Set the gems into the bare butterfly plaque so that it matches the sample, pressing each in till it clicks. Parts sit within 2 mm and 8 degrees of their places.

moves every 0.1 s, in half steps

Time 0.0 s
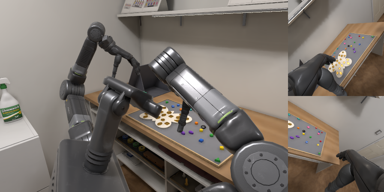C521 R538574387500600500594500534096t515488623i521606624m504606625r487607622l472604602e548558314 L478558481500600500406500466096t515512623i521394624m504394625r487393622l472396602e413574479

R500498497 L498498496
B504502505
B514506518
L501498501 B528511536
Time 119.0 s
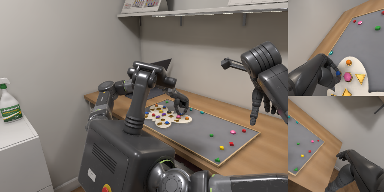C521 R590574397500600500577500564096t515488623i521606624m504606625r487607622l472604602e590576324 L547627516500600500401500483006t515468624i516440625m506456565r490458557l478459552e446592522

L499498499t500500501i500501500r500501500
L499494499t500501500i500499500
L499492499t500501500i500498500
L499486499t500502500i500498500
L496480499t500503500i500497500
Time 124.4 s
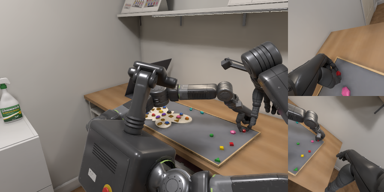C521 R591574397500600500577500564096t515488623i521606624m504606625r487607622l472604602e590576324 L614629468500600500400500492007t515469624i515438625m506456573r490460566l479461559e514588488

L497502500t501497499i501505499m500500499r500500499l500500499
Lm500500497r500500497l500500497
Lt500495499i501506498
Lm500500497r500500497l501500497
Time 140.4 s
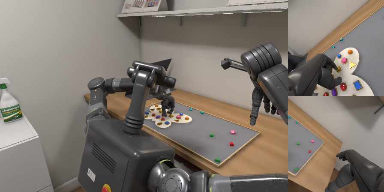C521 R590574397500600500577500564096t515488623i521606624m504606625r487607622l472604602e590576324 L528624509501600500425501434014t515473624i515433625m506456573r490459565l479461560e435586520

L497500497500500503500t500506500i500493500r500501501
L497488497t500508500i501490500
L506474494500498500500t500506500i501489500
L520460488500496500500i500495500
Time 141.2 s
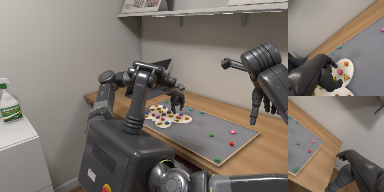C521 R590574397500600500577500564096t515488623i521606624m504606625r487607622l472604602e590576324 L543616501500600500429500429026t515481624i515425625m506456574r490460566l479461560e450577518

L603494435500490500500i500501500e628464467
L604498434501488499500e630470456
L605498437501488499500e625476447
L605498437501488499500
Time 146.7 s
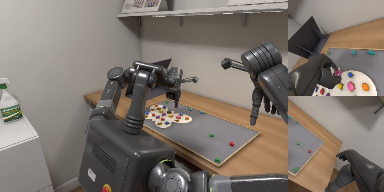C521 R590574397500600500577500564096t515488623i521606624m504606625r487607622l472604602e590576324 L538616521500600500498500400009t515470624i516437625m507456565r490458558l478459552e463572515

L409502579500478500500e420524520
L407504580500478500500e420522515
L418516571500480500500e434526512
L435526557501482501500
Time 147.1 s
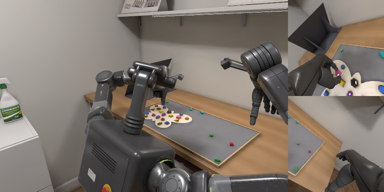C521 R590574397500600500577500564096t515488623i521606624m504606625r487607622l472604602e590576324 L521618535501600499512499401009t515470624i516437625m507456565r490458558l478459552e446576518

L457534536501486501500
L478532518
L490522504500496500500
hold
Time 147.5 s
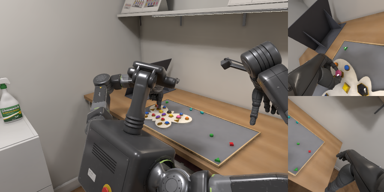C521 R590574397500600500577500564096t515488623i521606624m504606625r487607622l472604602e590576324 L517623539500600500517500402009t515470624i516437625m507456565r490458558l478459552e442581519

L499500499
hold
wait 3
L500498497
hold
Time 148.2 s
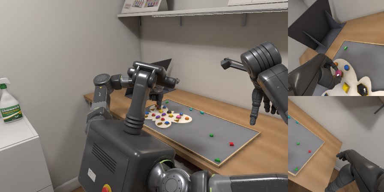C521 R590574397500600500577500564096t515488623i521606624m504606625r487607622l472604602e590576324 L517624539500600500518499402009t515470624i516437625m507456565r490458558l478459552e442581519

hold
hold
L497504500500504500500
L497508500501508501500
L497512500
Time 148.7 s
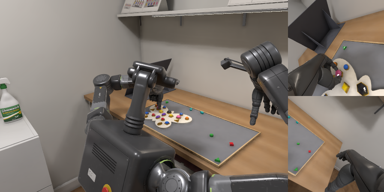C521 R590574397500600500577500564096t515488623i521606624m504606625r487607622l472604602e590576324 L517625539499600500515500401009t515470624i516437625m507456565r490458558l478459552e442581519

L499510499
L497508497
L497506497
L499504499
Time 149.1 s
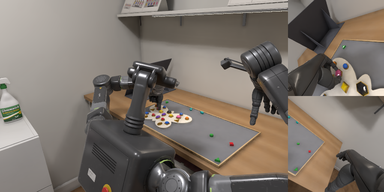C521 R590574397500600500577500564096t515488623i521606624m504606625r487607622l472604602e590576324 L517627539500600500514500401009t515470624i516437625m507456565r490458558l478459552e441582520

Lt502494499r500499500
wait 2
L500500497t501497499i500503499
L500498497t499500500i500499500r500501500
L499494499t500501500
L499492499t500502500i500499500
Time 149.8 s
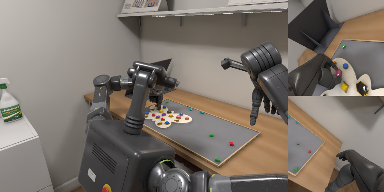C521 R590574397500600500577500564096t515488623i521606624m504606625r487607622l472604602e590577324 L517627539499600500514500401011t515471624i515435625m507456565r490458558l478459552e441582520

L499484499t500502500i500498500
L498480496t500503500i500497500
L502478483t500504500i500496500m500500502r500500502l500500502
L504482470t500504500i500497500m500500506r500500504l500501504
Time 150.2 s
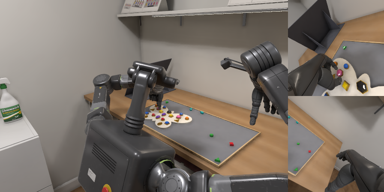C521 R590574397500600500577500564096t515488623i521606624m504606625r487607622l472604602e590576324 L517623537499600500514500401017t515475624i515431625m507456566r490459559l478459553e442581519

L503488467i500498500m500501507r500501503l500501503
L502496474m499500506r500500502l501502503
L500506486m500500503r500500502l501501503e504494498
L500512494m500500502r500500502
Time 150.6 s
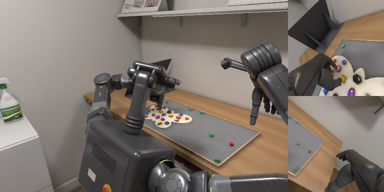C521 R590574397500600500577500564096t515488623i521606624m504606625r487607622l472604602e590576324 L518624533499600500514500401019t515476624i515430625m506457573r490459562l479461557e443580519

L499508499r500500502
Lr500500502l500500502
Lr500500502
hold
Lr500501501
L499498499t500507500i499493500
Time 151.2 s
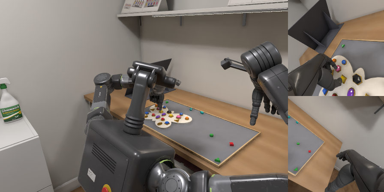C521 R590574397500600500577500564096t515488623i521606624m504606625r487607622l472604602e590576324 L518624533500600501515501401019t515477624i515429625m507457574r490460566l478461560e443580519

L500486500i499492500
L510474501499498499500i500491500
L528462499499496499500i500497500
L554464496500494500500i500501500
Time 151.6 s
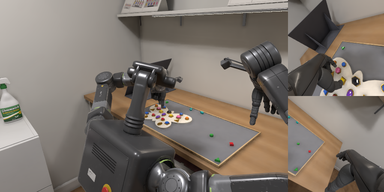C521 R590574397500600500577500564096t515488623i521606624m504606625r487607622l472604602e590576324 L521619533500600500516500401030t515483624i515421625m507457574r490460566l478461560e446578518

L582474495500492500500e590468484
L605486495500490500500e610460472
L614490493501488499500e621466463
L620492487501488499500e626482457
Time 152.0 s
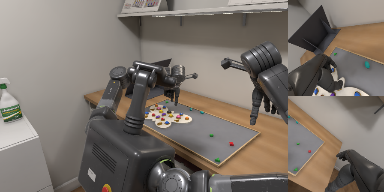C521 R590574397500600500577500564096t515488623i521606624m504606625r487607622l472604602e590576324 L542616532500600500523500403029t515484624i515423625m507457574r490460566l478461560e465571514

L620498482501488499500e632500452
L620500476501488499500e632512443
L619500467501490499500e634520432
L607506463501490499500e620522426
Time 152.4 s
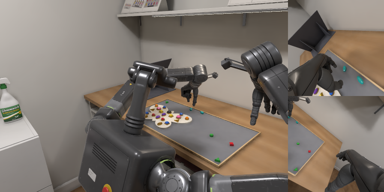C521 R591574397500600500577500564096t515488623i521606624m504606625r487607622l472604602e590576324 L566616527499600499531500405029t515484624i515423625m507457574r490460566l478461560e491572503

L588520465501492499500
L562530476501492499500
L535536486
L514530494
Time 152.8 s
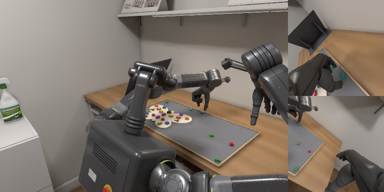C521 R591574396500600500577500564096t515488623i521606624m504606625r487607622l472604602e590576324 L578623523499600500535500406029t515484624i515423625m507457574r490460566l478461560e507578492

hold
L499502499
hold
hold
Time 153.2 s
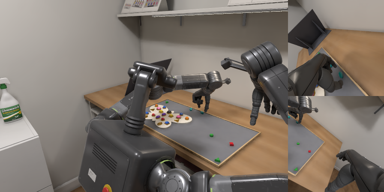C521 R590574397500600500577500564096t515488623i521606624m504606625r487607622l472604602e590576324 L578624523500600500535500406029t515484624i515423625m507457574r490460566l478461560e507579492

hold
hold
L494498500
L493498502
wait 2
